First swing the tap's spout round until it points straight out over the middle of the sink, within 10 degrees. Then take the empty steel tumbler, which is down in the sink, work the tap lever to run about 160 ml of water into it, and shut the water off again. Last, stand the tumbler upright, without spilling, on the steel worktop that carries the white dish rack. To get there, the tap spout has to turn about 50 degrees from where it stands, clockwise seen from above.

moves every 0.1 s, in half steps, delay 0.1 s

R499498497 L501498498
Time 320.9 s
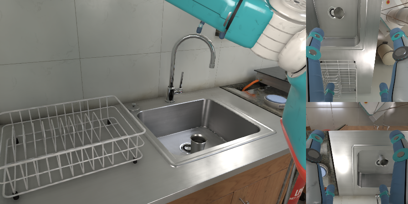C526 R640543437500600500404500529126t500427623i572500623m500572623r428500623e700501399 L550529433500600500596500472126t500573623i573500623m500427623r427500623e490490395

L504500506504500501500
R501498498 L508506518507498505500t500499500i499500500m500501500r501500500
L516516541513496510500t500491500i491500500m500509500r509500500
L528526565522494515500t500488500i488500500m500512500r512500500
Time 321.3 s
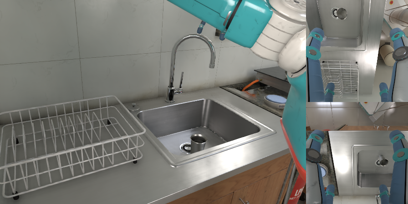C526 R640543437500600500404500529126t500427623i572500623m500572623r428500623e700501399 L551530436497600504596504473126t500572623i572500623m500428623r428500623e491489396

L537534586529492520500t500489500i489500500m500511500r511500500
L542540599532492522500t500491500i489500500m500511500r511500500
L541542601534492522500t500494500i489500500m500511500r511500500e571498576
L541540596534492522500t500495500i490500500m500510500r510500500e575500571
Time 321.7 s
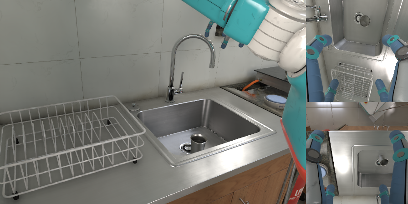C526 R640543437500600500404500529126t500427623i572500623m500572623r428500623e700501399 L559539457481595524595524482103t500558624i558500624m500442624r442500624e502488411

R499496497 L543540597533492524500t500495500i496500500m500504500r504500500
L543542602533490524500t500494500i496500500m500504500r504500500
L544544606536490523500t500499500i493500500m500507500r507500500
L543546608538492524500t500488500i475500497m500525497r525500497
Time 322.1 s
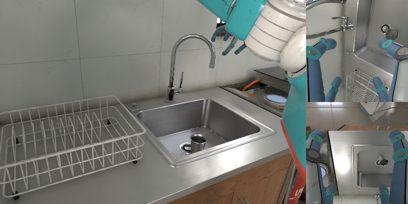C526 R640543437500600500404500529126t500427623i572500623m500572623r428500623e700501399 L568548480462581544590544497089t500552624i551500623m500449623r449500623e520490427

L541546607535492525500t500498500i500500499m500500499r500500499
L538544604533492524500t500487499i488500498m500512498r512500498
L526542595530492521500t500503500i512500501m500488501r488500501e596548528
L508542583524494514500
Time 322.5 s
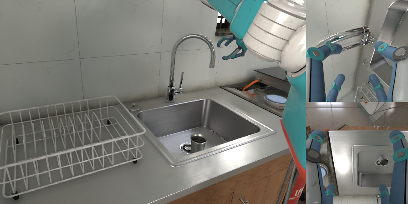C526 R640543437500600500404500529126t500427623i572500623m500572623r428500623e700501399 L576560506444557560579559517068t500543623i539500622m500461622r461500622e548503440

L485538569516498509500t500506500
L465536555507500505500
L456532540
L454528524
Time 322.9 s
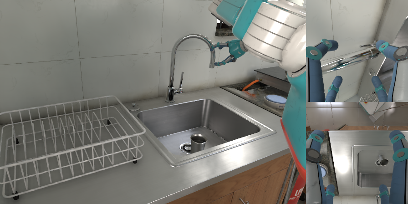C526 R640543437500600500404500529126t500427623i572500623m500572623r428500623e700501399 L572567518441550563576561522084t500549623i548500624m500452624r452500624e553510441

L458520502
L463510479
L465502458
L466498441
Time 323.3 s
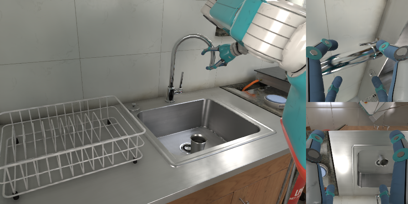C526 R640543437500600500404500529126t500427623i572500623m500572623r428500623e700501399 L563572516441550563576561522085t500549623i549500623m500451624r451500624e545511441

L462496433
L453496434
L445498439502496501500i497500500
L439498443
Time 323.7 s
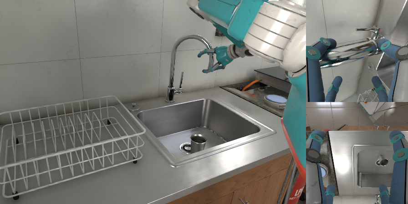C526 R640543437500600500404500529126t500427623i572500623m500572623r428500623e700501399 L557572503442551564576561521088t500553623i551500623m500451624r451500624e535507438

L439498447t500495500m500502500r502500500
L446498452t500497500m500499500r499500500
L457496461i501500500
L468494472
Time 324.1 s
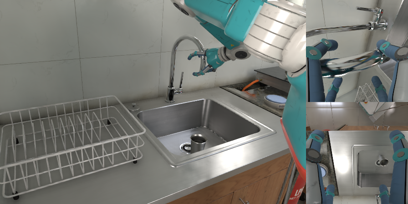C526 R640543437500600500404500529126t500427623i572500623m500572623r428500623e700501399 L543572492441550563576561523085t500550623i549500623m500451624r451500624e521504432

L489490478
L515482480t500499500i501500500m500499500r499500500
L535476473498500499500t500507500i507500500m500493500r493500500
L546474460495500496500t500508500
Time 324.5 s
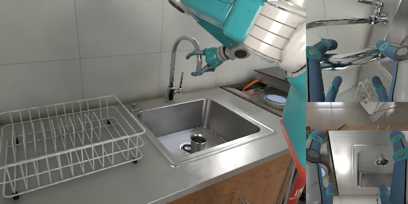C526 R640543437500600500404500529126t500427623i572500623m500572623r428500623e700501399 L545569487441550563576561522087t500550623i551500623m500449624r450500624e520502431

L546484450489500489500
L540498443481500484500
L533518440473500476500e492488493
L528538436466498467500e481496488
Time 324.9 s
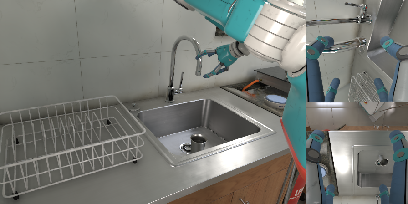C526 R640543437500600500404500529126t500427623i572500623m500572623r428500623e700501399 L554568477447562557582555516099t500556623i556500623m500444624r444500624e521501431

L524546436462498465500
L519542441465500469500
L514532454474500474500
L510520470483500483500
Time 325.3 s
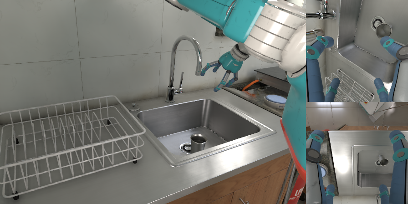C526 R640543437500600500404500529126t500427623i572500623m500572623r428500623e700501399 L560579463465586537593536504099t500557623i556500623m500444624r444500624e516501428

L506510485490500492500
L502502494
hold
hold
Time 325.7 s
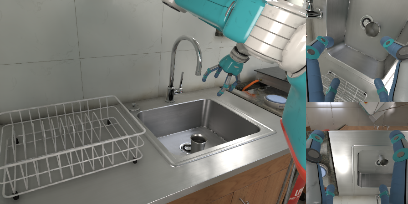C526 R640543437500600500404500529126t500427623i572500623m500572623r428500623e700501399 L561581460470590532595531502099t500557623i556500623m500444624r444500624e514502427

hold
hold
L499496497
hold
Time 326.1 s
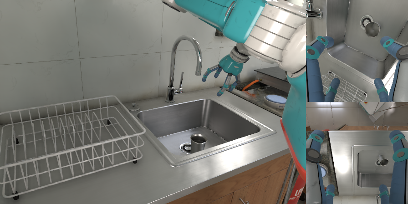C526 R640543437500600500404500529126t500427623i572500623m500572623r428500623e700501399 L561581460469590532595531502099t500557623i556500623m500444624r444500624e514502427

L499496497
hold
hold
hold
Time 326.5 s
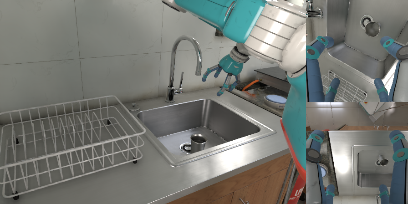C526 R640543437500600500404500529126t500427623i572500623m500572623r428500623e700501399 L561581460469590532595531502099t500557623i556500623m500444624r444500624e513502427

R499506497e499522504 L499506497e492522499
R499520497e498548506 L499520497e486550498
R500534500e497566507 L498534499e486568498
R500544500e497572507 L500544500e489572500
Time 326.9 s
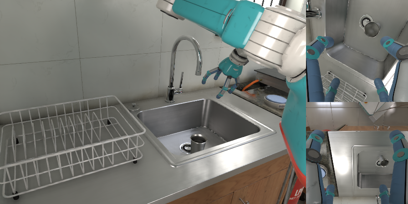C526 R640547437500600500404500529126t500427623i572500623m500572623r428500623e700506400 L560585460469590532595531502099t500557623i556500623m500444624r444500624e512507427

R499550497e498572506 L501550498e491574501
R499548497e498566506 L501548498e492568499
R499542497e499560504 L501542498e492564499
R498540499e499558504 L501540498e492562499
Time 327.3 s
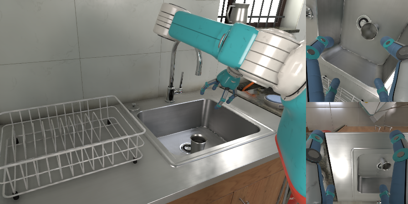C526 R640558437500600500404500529126t500427623i572500623m500572623r428500623e700521401 L561596460469590532595531502099t500557623i556500623m500444624r444500624e510523427

R501538498e499554504 L499538497e494556500
R501528498e499542504 L498528499e494544498
R499532497e499548504 L500532500e494550498
R499538497e496558505 L501540498e494562500
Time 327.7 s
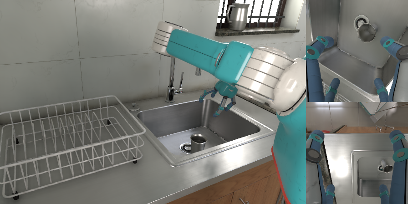C526 R640566437500600500404500530126t500427623i572500623m500572623r428500623e699533402 L560604460469590532595532502099t500557623i556500623m500444624r444500624e509536427

R500534500e496556505 L501534498e493562497
R500520500e494542504 L501520498e494550498
R499506497e495526502 L499506497501500498500e497530497
Le497514497
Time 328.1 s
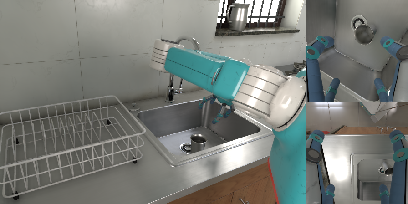C526 R640573437500600500404500529126t500427623i572500623m500572623r428500623e698545403 L561611460470590532595531502099t500557623i556500623m500444624r444500624e508549426

Re502502501 L498498499500500500500e501504498
hold
R501500498
L499500497
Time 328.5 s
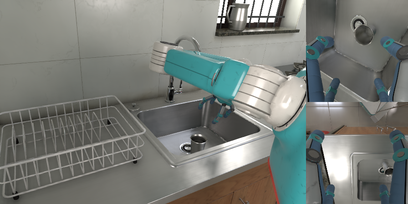C526 R640573437500600500404500529126t500427623i572500623m500572623r428500623e698545403 L561611460470590532595531502099t500557623i556500623m500444624r444500624e508550426

L497508501498500499500
L498522506497500497500
L495542513496500494500
L493560519492500493500
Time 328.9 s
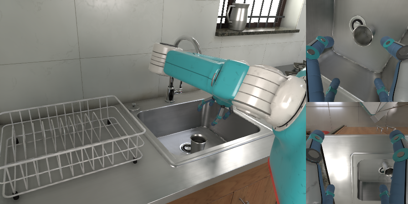C526 R640573437500600500404500529126t500427623i572500623m500572623r428500623e698545403 L560615461471591530596529502099t500557623i556500623m500444624r444500624e507551426

L491578522492500493500
L490588524494500493500
L492578520
L495558513499502497500
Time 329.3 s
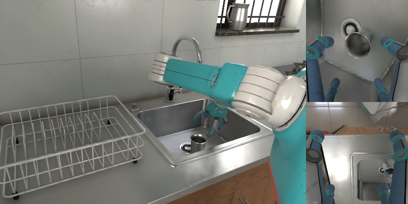C526 R640573437500600500404500530126t500427623i572500623m500572623r428500623e698545403 L558633467476594525597525500099t500557623i556500623m500444624r444500624e508559426

L498538506
L499522504
L499510502
hold
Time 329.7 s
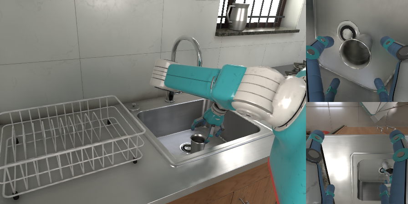C526 R640573437500600500404500530126t500427623i572500623m500572623r428500623e698545403 L558641468477594525597524499099t500557623i556500623m500444624r444500624e509564426

hold
hold
hold
L493506501
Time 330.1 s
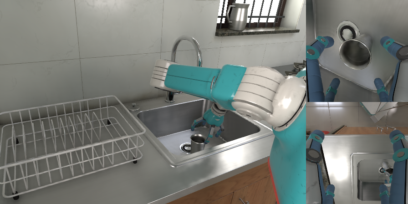C526 R640573437500600500404500530126t500427623i572500623m500572623r428500623e698545403 L558641468477594525597524499099t500557623i556500623m500444624r444500624e509564426

L485518505t500497500i498500500m500502500r502500500
L480536507t500493500i494500500m500505500r505500500
L477552510t500495500i497500500m500502500r502500500
L479556509t500496500i495500500m500504500r504500500
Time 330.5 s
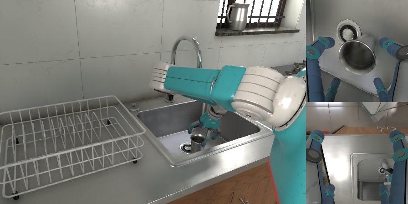C526 R640573437500600500404500529126t500427623i572500623m500572623r428500623e698545403 L553649470476594525597524499091t500552623i553500623m500447624r447500624e509568425

L489552506i496500500m500504500r504500500
L495536502
L498520499t500498500
L498508499t500499500i496500500m500504500r504500500
